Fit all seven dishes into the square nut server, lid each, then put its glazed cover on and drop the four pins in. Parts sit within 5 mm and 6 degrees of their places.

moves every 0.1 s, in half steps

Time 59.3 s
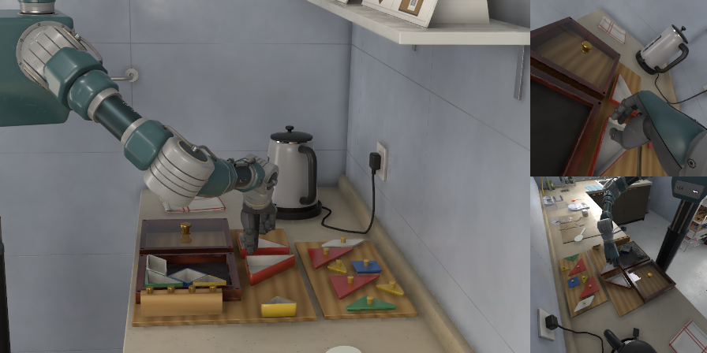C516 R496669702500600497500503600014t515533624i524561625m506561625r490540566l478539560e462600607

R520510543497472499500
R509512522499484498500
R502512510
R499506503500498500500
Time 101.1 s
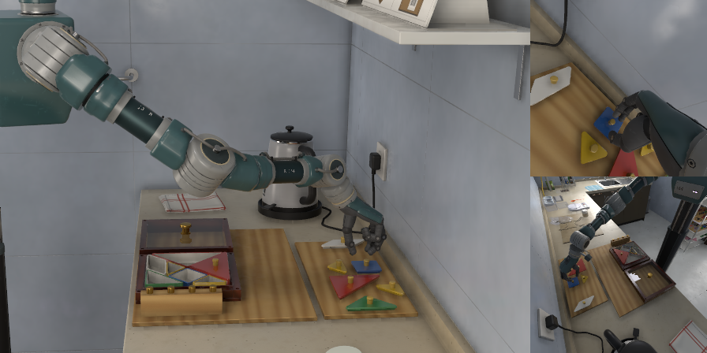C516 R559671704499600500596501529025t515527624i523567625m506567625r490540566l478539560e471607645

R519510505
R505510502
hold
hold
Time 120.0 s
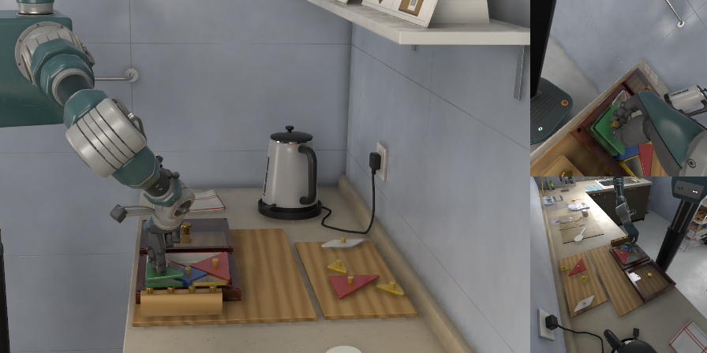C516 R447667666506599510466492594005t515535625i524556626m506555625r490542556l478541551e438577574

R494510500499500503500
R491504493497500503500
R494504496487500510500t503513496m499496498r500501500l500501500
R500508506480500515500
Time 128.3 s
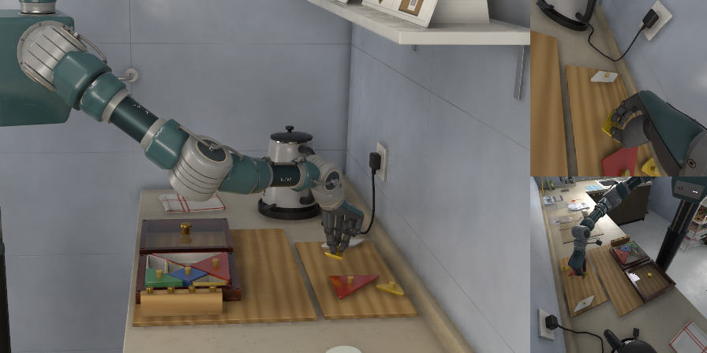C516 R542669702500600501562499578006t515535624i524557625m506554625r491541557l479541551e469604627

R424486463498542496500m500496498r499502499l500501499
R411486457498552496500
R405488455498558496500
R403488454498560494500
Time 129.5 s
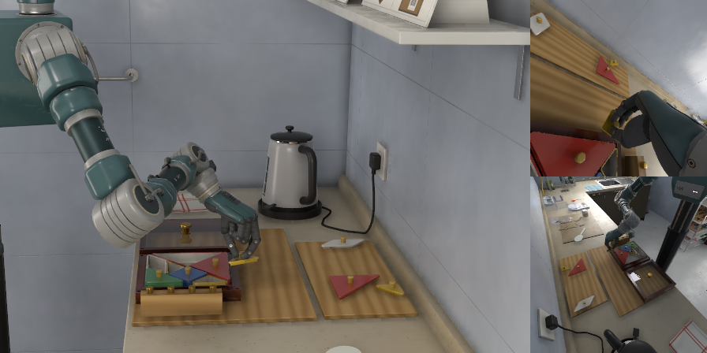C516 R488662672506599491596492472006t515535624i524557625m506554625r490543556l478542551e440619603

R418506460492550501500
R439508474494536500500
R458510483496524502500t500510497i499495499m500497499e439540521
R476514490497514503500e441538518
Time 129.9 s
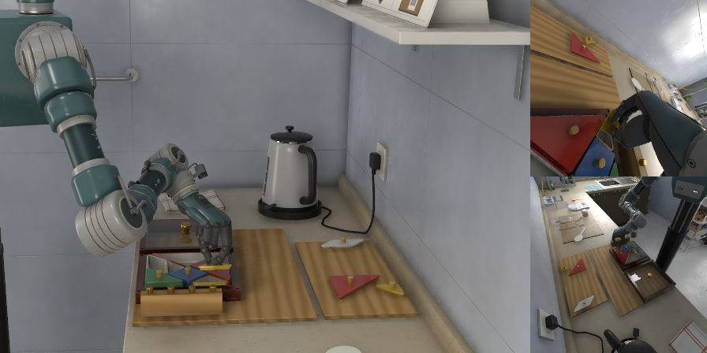C516 R475663665503599487585490448005t515535624i524557625m506554625r490543556l478542551e431625606

R482518494497508503500e462522512
R493514499
R498512501
R498508501
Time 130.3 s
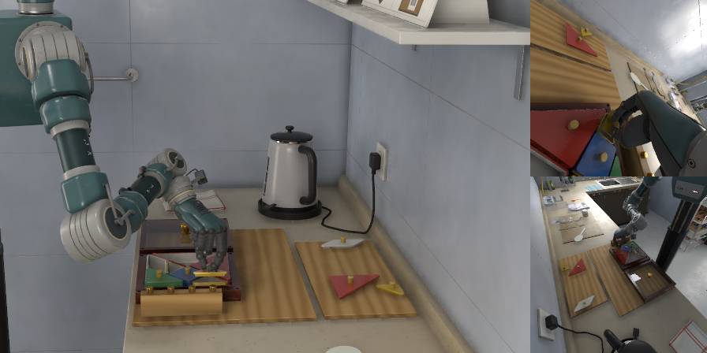C516 R473666664501599485583491445005t515535624i524557625m506555625r490543556l478542551e426628607

hold
hold
hold
hold
R496508502497502499500
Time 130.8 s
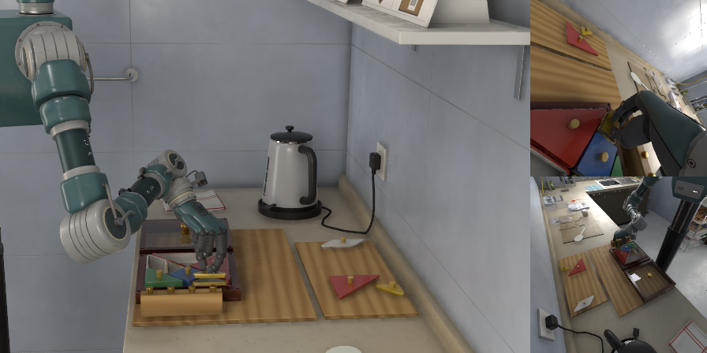C516 R473667664501599485583491445005t515535624i524557625m506555625r490543556l478542551e425628607

R496514502495502498500
R495512509
R497504514502502499500
R498504505518502501500
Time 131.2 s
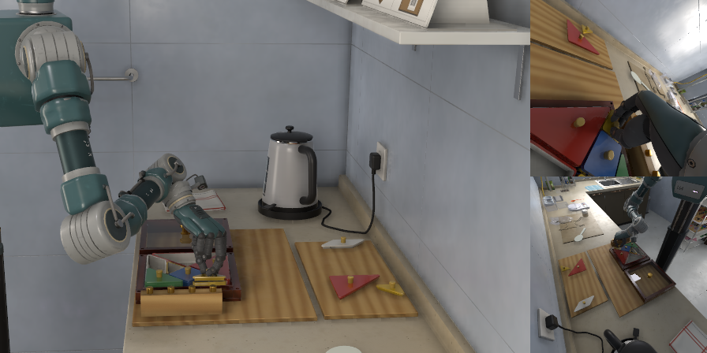C516 R473669666501599485582490444005t515535624i524557625m506555625r490543556l478542551e425629609

R500506494529500503500
R497506488525500503500
R498502490i499494498m500496498
R499502498502500499500
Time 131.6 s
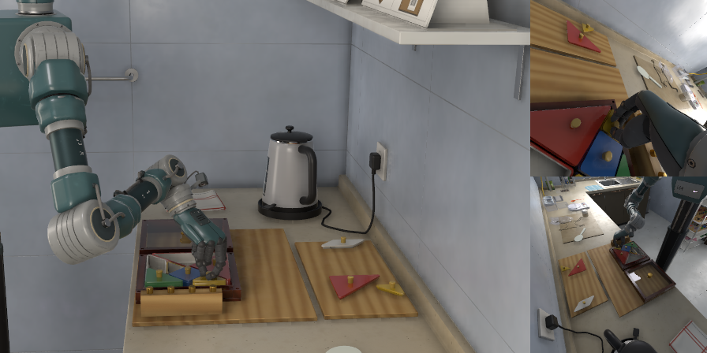C516 R473670664500600499582499443005t515535624i524557625m506555625r490543556l478542551e421627603

hold
R497502503
R496502502
hold
hold
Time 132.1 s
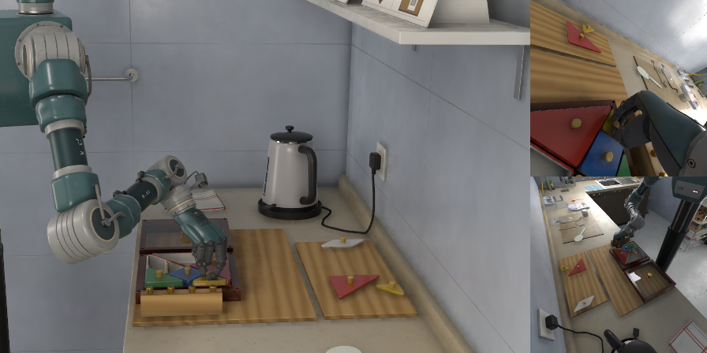C516 R473670664500600499582499443007t515534624i524557626m506556626r490543556l478542551e421627603

hold
Rt500505499i499497499m500498499
Rt501500500i500499500m500499500
Rt500499500i500501500m500501500
Rt500498500i500502500m500502500
Rt500498500i500503500m500503500
Rt500497500i500503500m500503500
R498502501t500492500i500509500m500509499r500499504l500499503
Rt500491501i500509500
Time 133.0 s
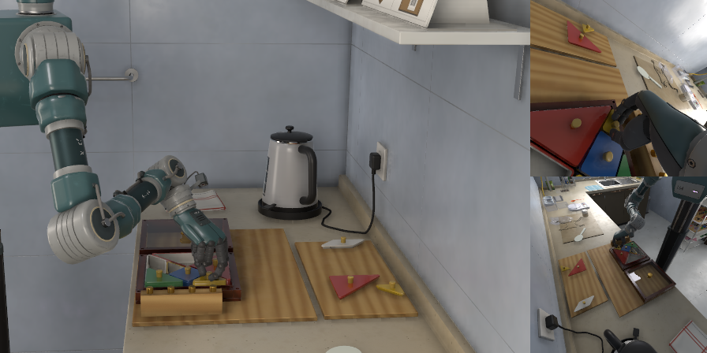C516 R473670664500600499582499443018t515529624i524563625m506563625r490542558l478541552e421627603

Rt500491501i500508500m500505500r500497504l501498506
Rt500498500i500506500r500499505l500499503
R496490502t500497500i499505500m500501500r500499505l500500503
R496470502m500501500r500501503l500500502
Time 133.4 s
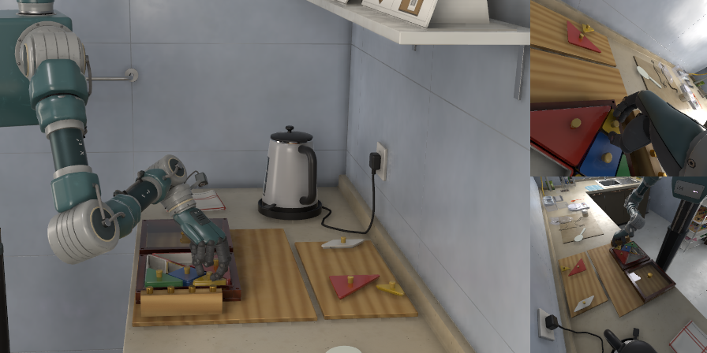C516 R473670664500600498582499443027t515526624i524569625m506566625r490540563l478540557e421627603

R516458502500494500500t500499500i500499500r500500502
R552462504500486500500t500502500i501497500r500500502l501500501e543480493
R587474507500476500500i501497500l501500501
R617482510500468500500
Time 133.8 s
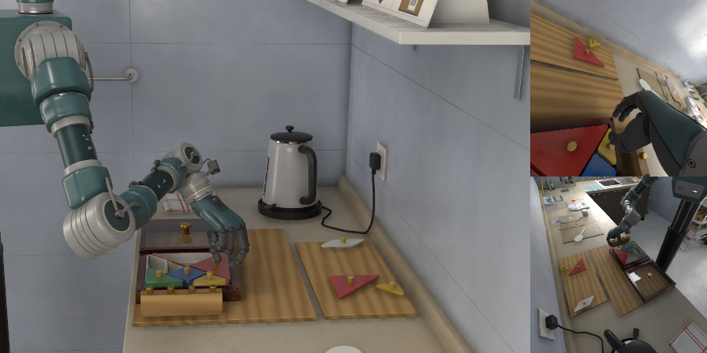C516 R485663665500600498589499454026t515526624i524568625m506567625r490540566l479540559e428624602

R628486511502464499500l500499501
R633488512502462499500e565466499
R633490512502460499500e562464504
R635490511502460499500e561468511
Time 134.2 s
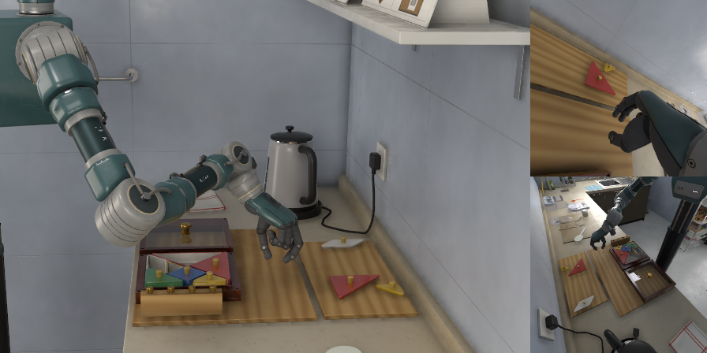C516 R513661668500600499598500479026t515527624i524567625m506567625r490540566l478539559e441618603

R635490511502462499500e559472521
R634492509501462497500e560472529
R633492512501462497500e561472537
R633494512502462499500e564470549
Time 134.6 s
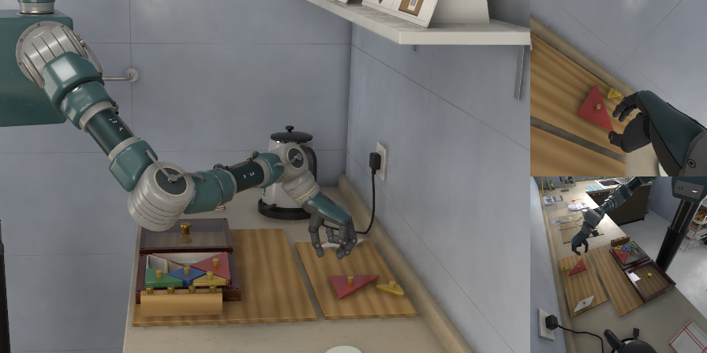C516 R540660670500600499600500506026t515527624i524567625m506567625r490540566l478539559e454612609

R631494512502462499500
R626496512503464497500
R609498511501468497500
R581500507501476497500
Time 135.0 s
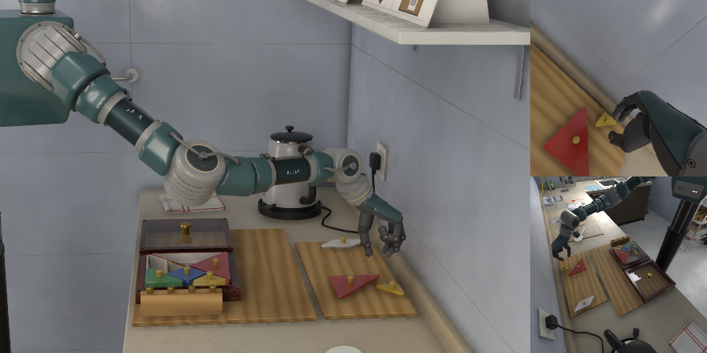C516 R563659672499600500596501527026t515527624i524567625m506567625r490540566l478539559e468605624

R552502504501484497500
R528506504501490497500
R512506504
R503504501499498498500
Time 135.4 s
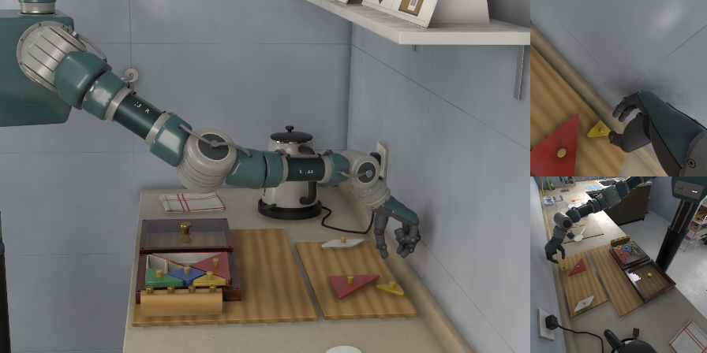C516 R571660672500600501594500535026t515527624i524567625m506567625r490540566l478539559e472601632

hold
hold
hold
R496502502
R496516502e503514503
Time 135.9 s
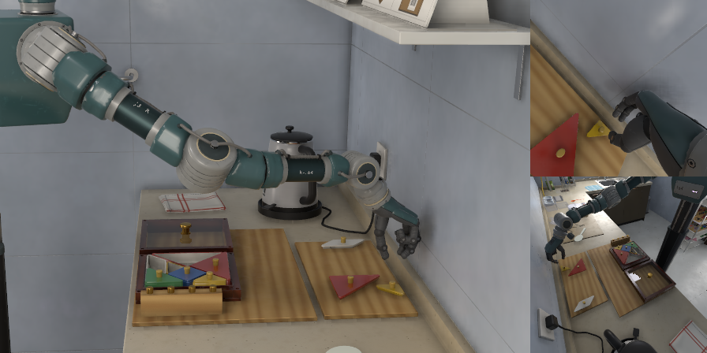C516 R571661672500600501594500535026t515527624i524567625m506567625r490540566l478539559e473601632

R494532502e503534503
R496546502e502546506
R496546502e503544507
R496540502e502540506
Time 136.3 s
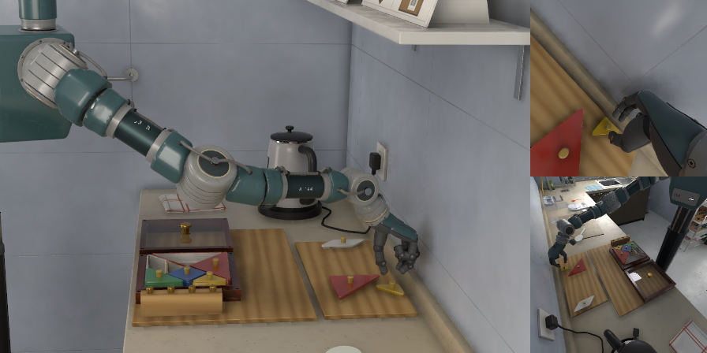C516 R571671672500600501594500535026t515527624i524567625m506567625r490540566l478539559e473609632

R496526502e503532501
hold
hold
hold
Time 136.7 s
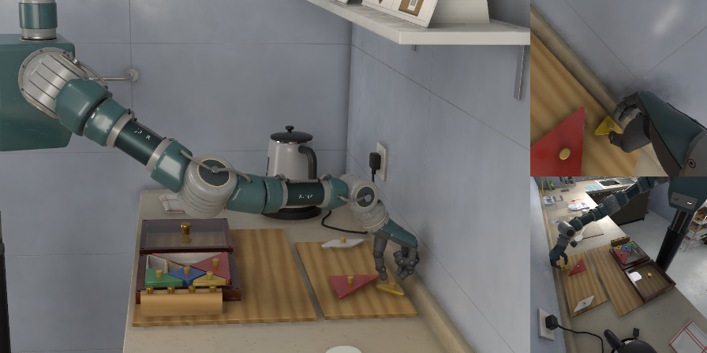C516 R571673672500600501594499535026t515527624i524567625m506567625r490540566l478539559e473613632

hold
hold
R496508502
R496518500
R496522500
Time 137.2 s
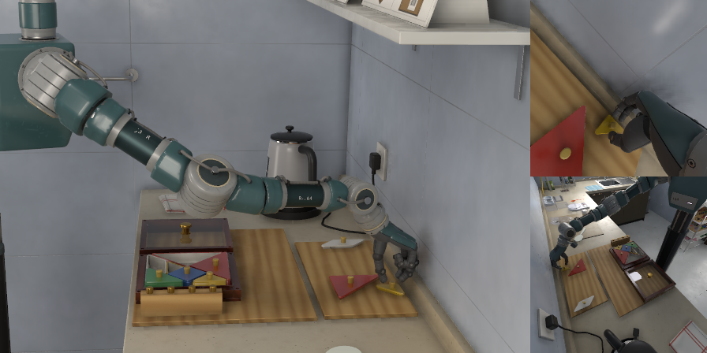C516 R571675672500600501594500535026t515527624i524567625m506567625r490540566l478539559e473614633

R496518500499498498500
R498510501
hold
hold
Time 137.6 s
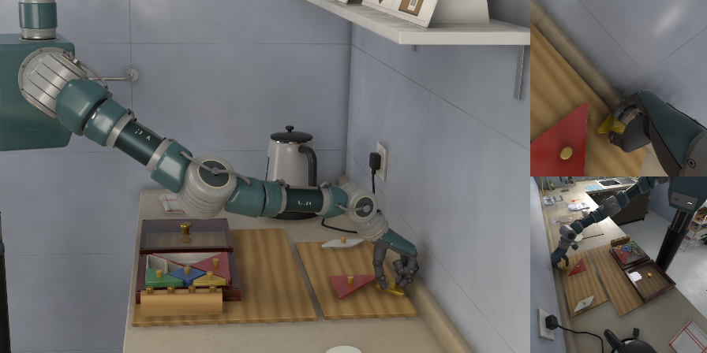C516 R571678672501600500593499536026t515527624i524567625m506567625r490540566l478539559e473614634

Rt500502500i500499500m500498500
Rt500504500i500497500m500495500
Ri500497500
Rt500504500i500497500m500495500
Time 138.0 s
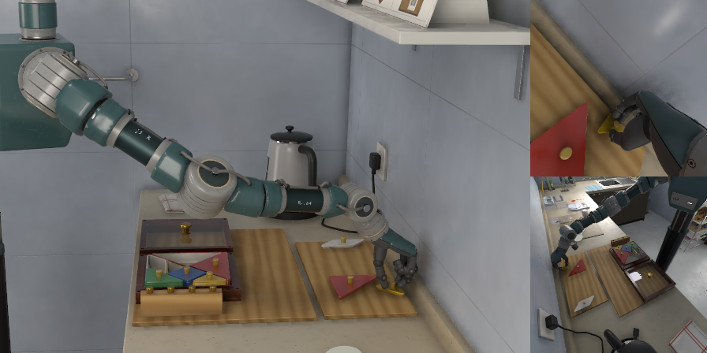C516 R571678672501600500593499536018t515530624i524565625m506562625r490540566l478539559e473614634

Rt500503500i500496500m500495500
Rt500503500m500495500
Rt500503500i500496500m500495500
Rt500504500i500496500m500495500
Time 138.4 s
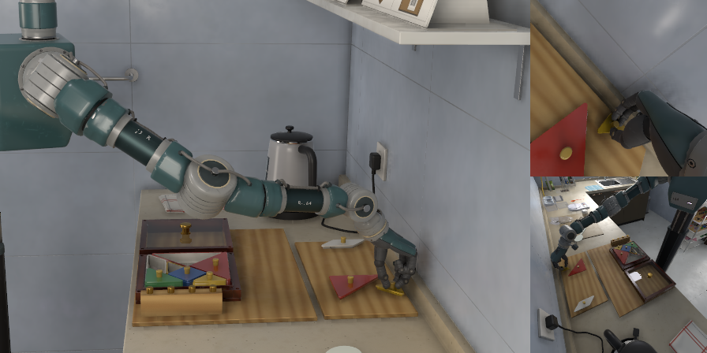C516 R571678672501600500593499536009t515534624i524560625m506556625r490540566l478539559e473614634

Ri500496500m500495500
Rt500499500i500496500m500500499
Rt500503499i499500500m500498499
Rt501508498i499499499m500497498r500500498l501500499
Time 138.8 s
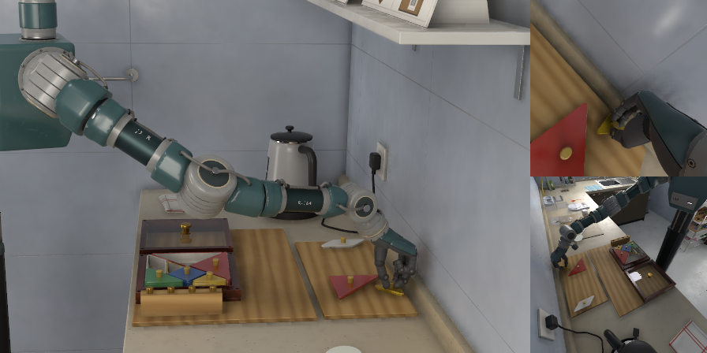C516 R571678672501600500593499536008t515533624i524558625m506555625r490540566l478539559e473614634

Rt501512497i499498499m500495498r500500497l501500497
Rt501510497i499496499r500500497
Ri499494498m499495498r500500497l501500497
Rr500500497
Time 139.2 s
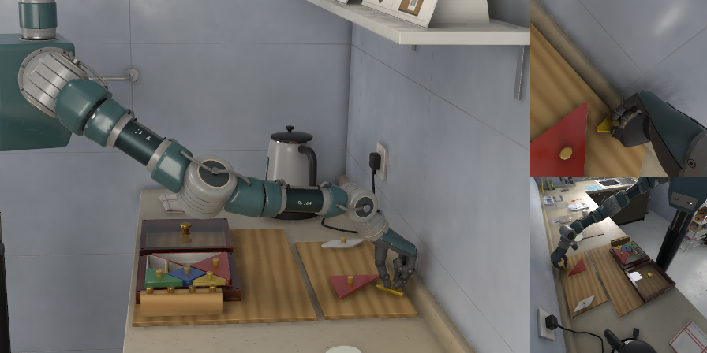C516 R571678672501600500593499536005t515536624i524559625m506553625r490540562l479539556e473614634

Rt500509497r500500497l501501498
Rm500497499r500500497l500500498
Ri499494498l500500498
Rr500501497l500500498
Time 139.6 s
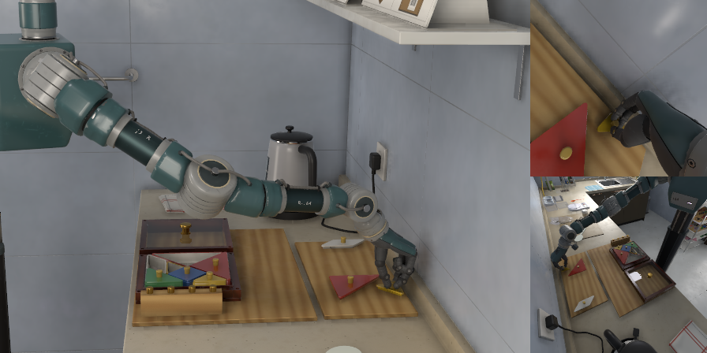C516 R571678672501600500593499536004t515537624i524559625m506552625r490540559l479539553e473614634

Rl500501498
R496496500
Rt501510497i498493498r500501499l500501499
R496496500
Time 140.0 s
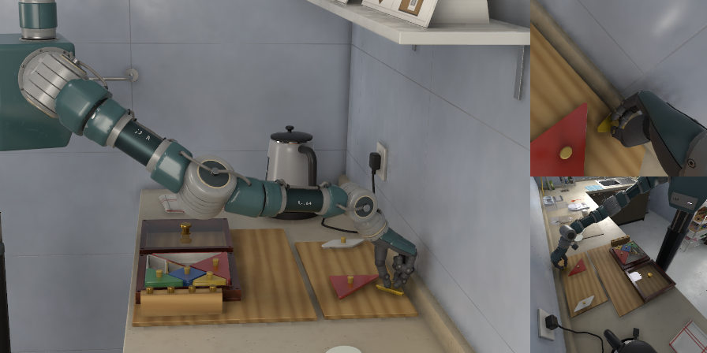C516 R571678672501600500593499536004t515537624i524559625m506552625r490541557l479540551e472614634

hold
Rr499501499l500501500
hold
R496492502
R496480502e502480506
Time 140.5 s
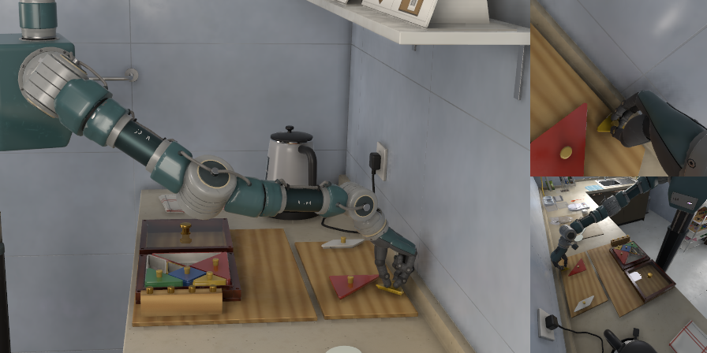C516 R571677672501600500593499536004t515537624i524559626m506552625r490542556l478542551e472614633

R496462502e502464506
R496448502e502452506
R494448500e502452504
R496454500e503452507
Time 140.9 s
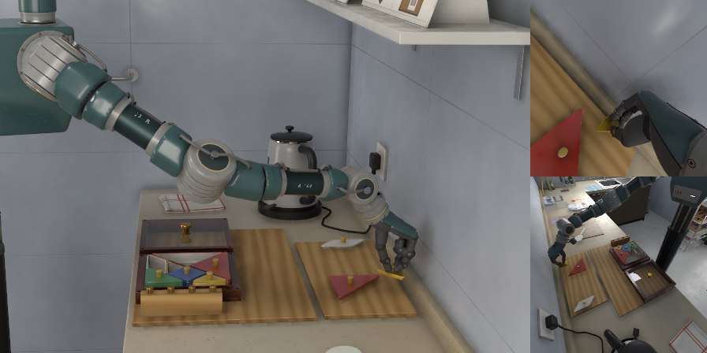C516 R571667672501600500593499536004t515537624i524559626m506552625r490542556l478542551e472606633

R496470502e502462510
hold
hold
hold
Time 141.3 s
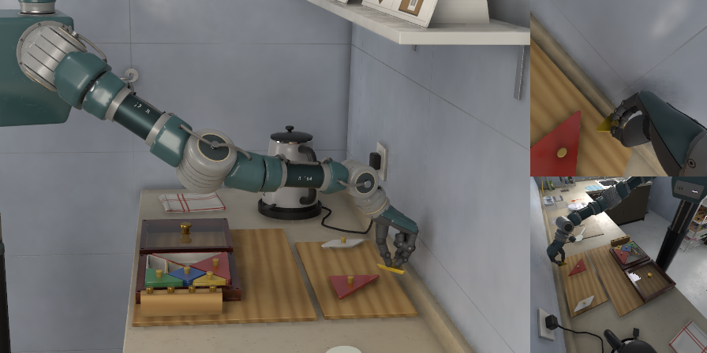C516 R571665672501600500593499536004t515537624i524559626m506552625r490542556l478542551e472602634

hold
hold
R477490501500504500500t500509497i499492497m500498499r500501499
R456484503498508501500
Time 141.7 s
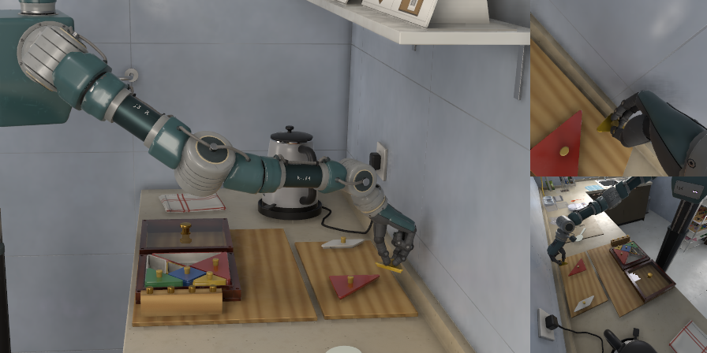C516 R569664672501600500594499534004t515537624i524558625m506552625r490543556l478542551e472602632

R431484505499512503500
R412486508499514503500
R389490510497518503500
R375490511498522505500
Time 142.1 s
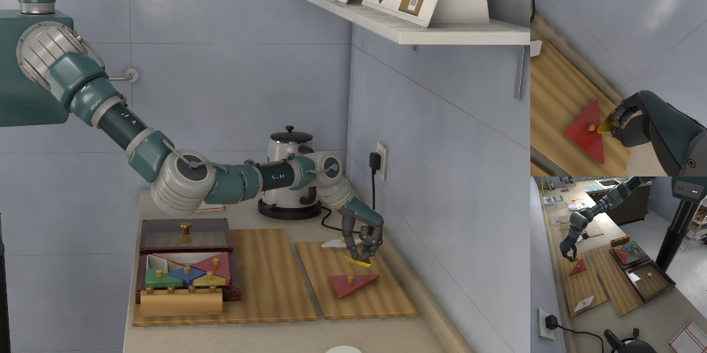C516 R550662673499600499597501524004t514537624i524558625m506553625r490543556l478542551e463608618

R366490513498524505500
R365492513498524505500
R365494513498524505500
R365494513499524507500
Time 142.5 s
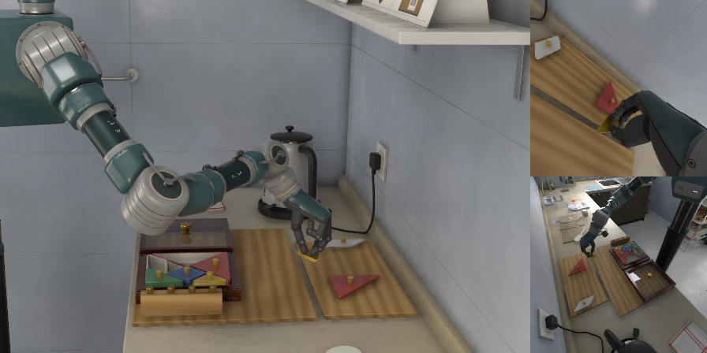C516 R523660676497600498600503507004t514537624i524558625m506553625r490543556l478542551e452613608

R364492512497522508500e460516478
R364494512496522506500e463518483
R364496512498524505500e462522492
R365496513499524507500
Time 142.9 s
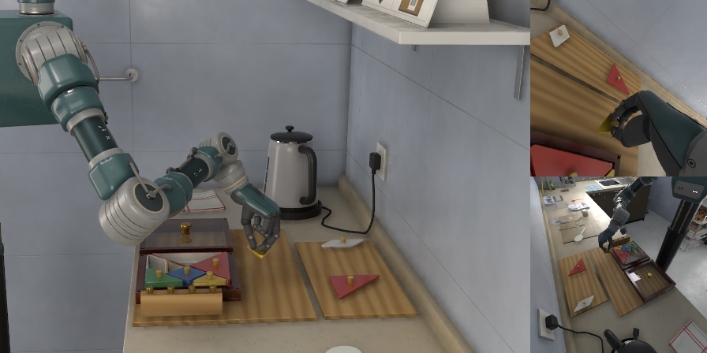C516 R496659677493600498599506490004t514537624i524558625m506553625r490543556l478542551e443617604

R365496513499522507500
R365498513497522508500
R363502514497524508500
R366508513498524505500e447538524
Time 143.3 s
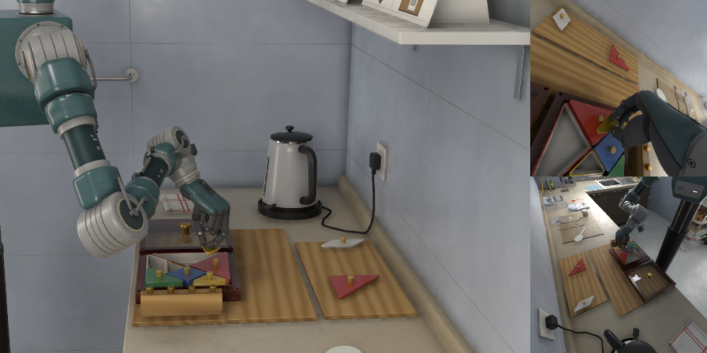C516 R469658679489599499596510474004t514537624i524558625m506553625r490543556l478542551e433625607

R385518511498520505500
R410526507498514505500
R442528507498508505500
R467526505499504503500
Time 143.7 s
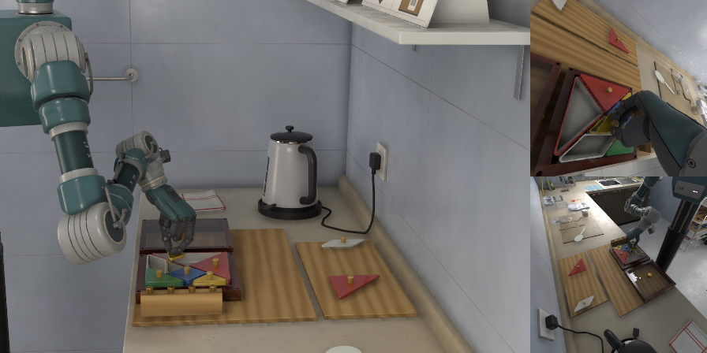C516 R453663680487599499593512465004t514537624i524558625m506553625r490543556l478542551e424630610

R486522504
R494516502
Rt502510497
hold
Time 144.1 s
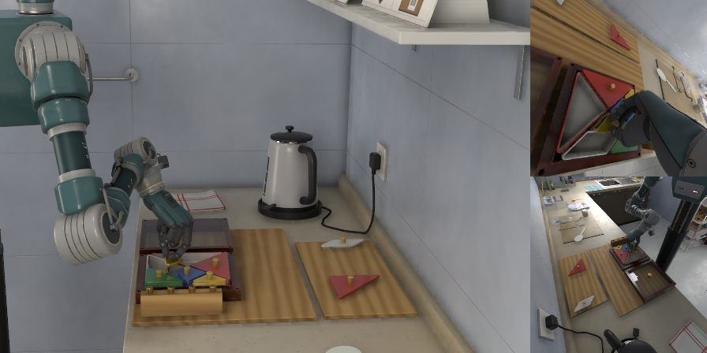C516 R452666681486599499593513465004t515537624i524558625m506553625r490543556l478542551e422631610

hold
Rt502508498m500499500
R498500501t501506498i498494498
hold
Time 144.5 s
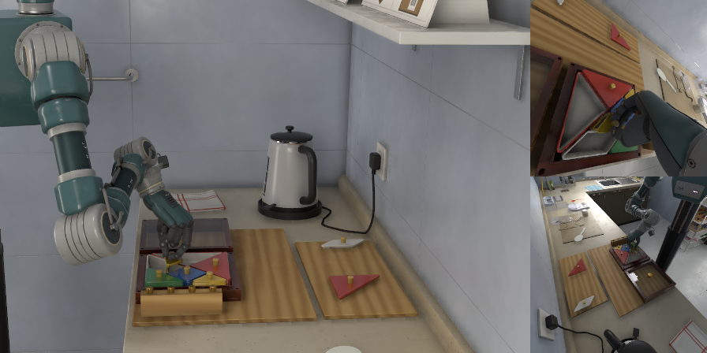C516 R452666681486599499593513465005t515536624i524558625m506553625r490543556l478542551e422631610

Ri498495498m500499500
hold
hold
hold
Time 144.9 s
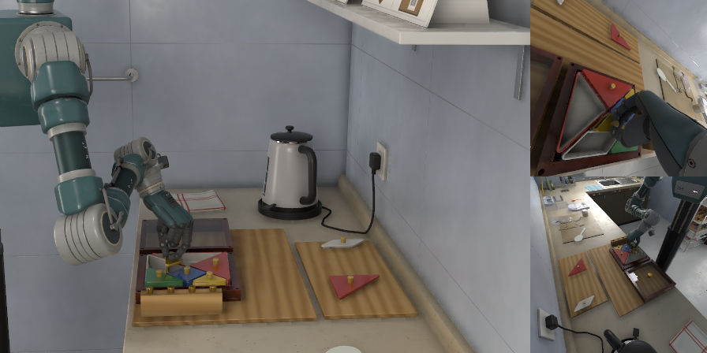C516 R452666681486599499593513465005t515536624i523559625m506553626r490543556l478542551e422631610

R498500501
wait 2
R499510503498502501500
R499520503494504500500
R503516503
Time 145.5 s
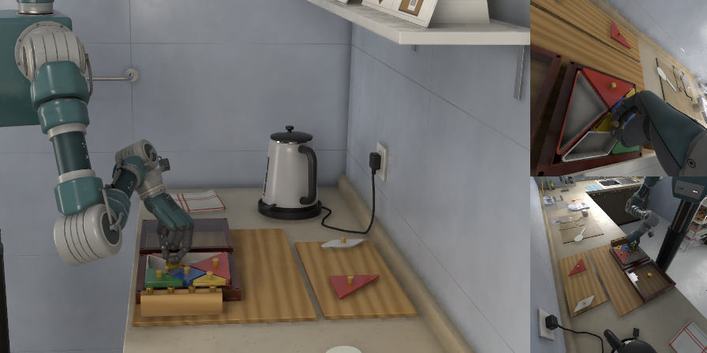C516 R452668681486599498592512463005t515536624i523559625m506553626r490543556l478542551e422631611

R508506503498502496500
R503502503502500484500
R492506501503500471500
R485506500503500475500e489494485
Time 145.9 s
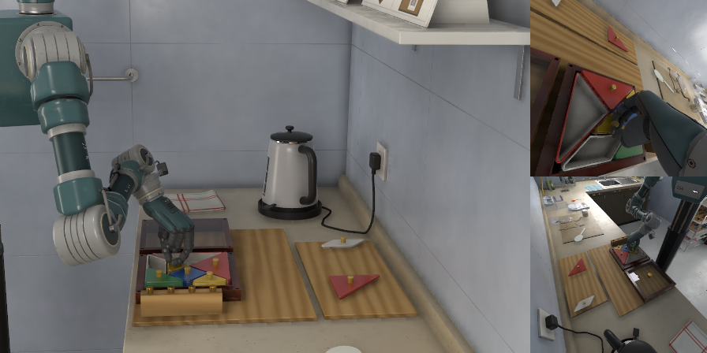C516 R453669681493600498593506463005t515536624i523559625m506553626r490543556l478542551e420631610

R487504499
R494504500
R498504501
hold
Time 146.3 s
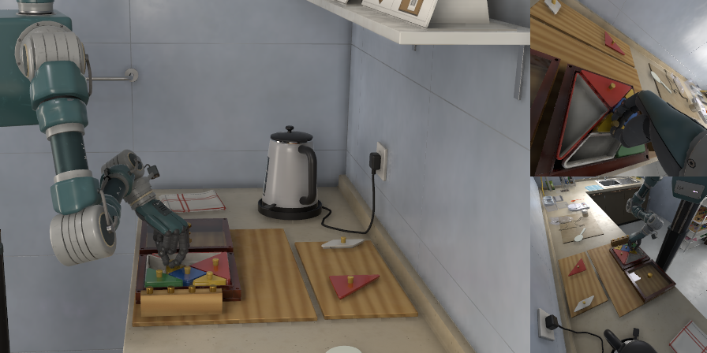C516 R452670681501600499593499463005t515536624i523559625m506553626r490543556l478542551e420631609

hold
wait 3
Rt500503499i500497499
Rt500501500i500499500
Rt500499500i500501500m500501500
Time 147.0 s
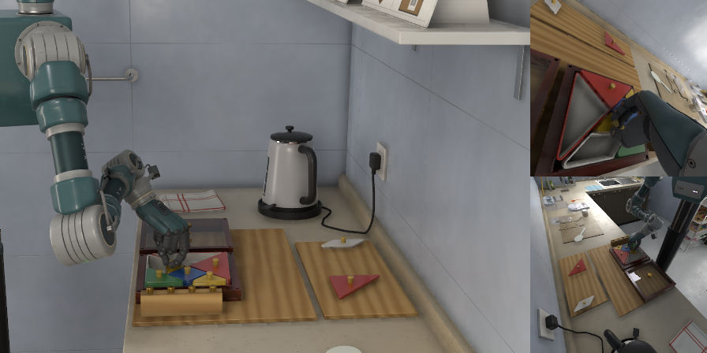C516 R452670681501600499593499463006t515535624i524559625m506552625r490543556l478542551e420631609

Rt500498500i500502500m500502500
Rt500498500i500503500m500503500
Rt500497500i500503500m500504500
Rt500495500i500507500m500512500r500499504l500499502
Ri500508500m500514500l501498505
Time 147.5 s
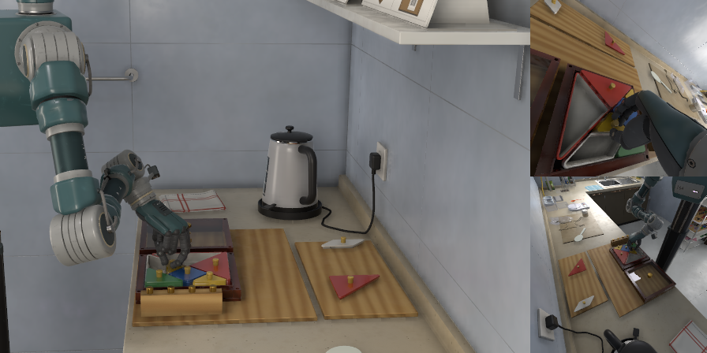C516 R452670681501600499593499463015t515531624i524563625m506559625r490543557l478541552e420631609

Ri500508500m500508500r500498507l500499504
Rm500501500
R499490503t500498500i500505500m501500500r500500503l500500502
R499470503r500500502
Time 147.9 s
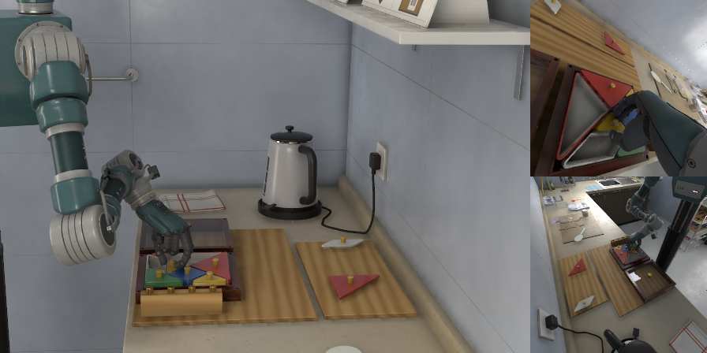C516 R452670681501600499593499463025t515529624i524571625m506566625r490541563l478540556e420631609

R518458501500498500500i500498500r500500502
R550464501500494500500i500494500l501500502
R586478499500490500500
R614488498500486500500e562470487
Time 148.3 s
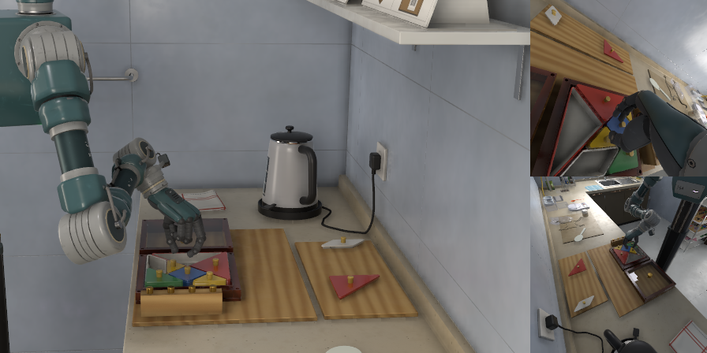C516 R461663681501600499594499466025t515527624i524568625m507567625r490541565l479540558e425629609

R631492497500484500500l500499501e567464485
R636496497502484499500e563464489
R634502498502486499500e554468495
R631508497502486499500e550472501
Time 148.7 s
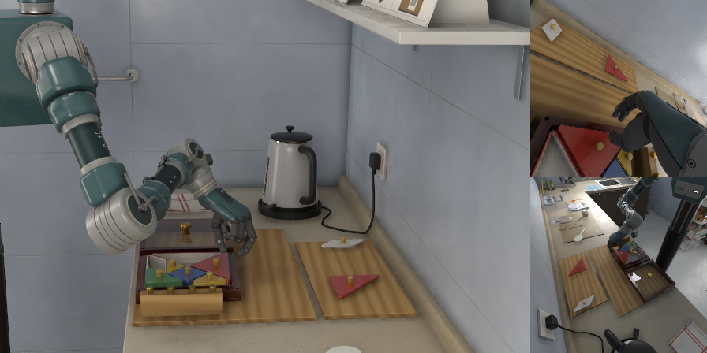C516 R489663680500600499597500476025t515527624i524567625m507567625r490541566l478539559e438622607

R631512497502484499500e549474508
R633514496501484497500e547478515
R633516496501484497500e547480524
R632518499502484499500e548482532
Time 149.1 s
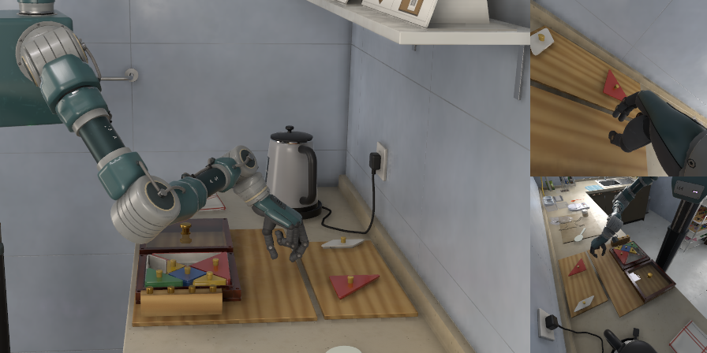C516 R516666679500600499599500487025t515527624i524567625m507567625r490541566l478539559e448618611

R629518498502484499500e549482540
R625518498501486497500e550480546
R608518498499488498500
R578516500499490498500
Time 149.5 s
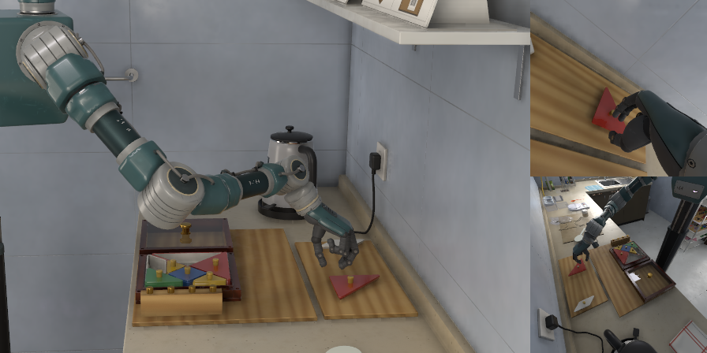C516 R542670679500600500600500497025t515527624i524567625m507567625r490541566l478539559e459614620

R548514501
R524514501501496497500
R507512501
R500508500
